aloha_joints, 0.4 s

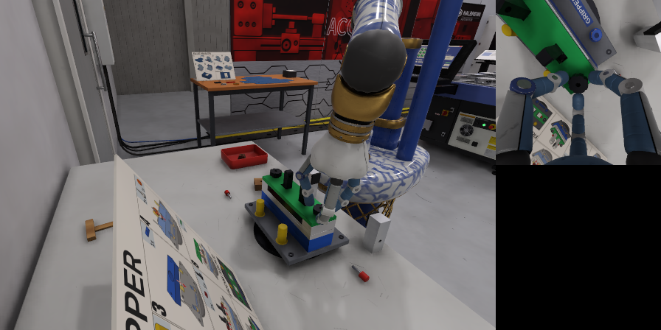R joints -27 37 1 72 -8 78 -66, 538 208 123, -5 -17 -99, -9 98 -16, 32, tips 0 -24 146, 20 12 147, -21 12 147. Torso joints 487. Base. Camera 899 411 394, -60 -67 -44, -75 66 2
[-0.464, 0.649, 0.012, 1.260, -0.137, 1.353, -1.144, 0.22, 0.000, -0.024, 0.146, 0.020, 0.012, 0.147, -0.021, 0.012, 0.147, 0.487, 0.000, 0.000, 0.000]

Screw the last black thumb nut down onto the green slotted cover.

[-0.341, 0.657, 0.214, 1.261, -0.253, 1.369, -1.977, 0.22, 0.000, -0.023, 0.146, 0.019, 0.011, 0.147, -0.020, 0.012, 0.147, 0.487, 0.000, 0.000, 0.000]
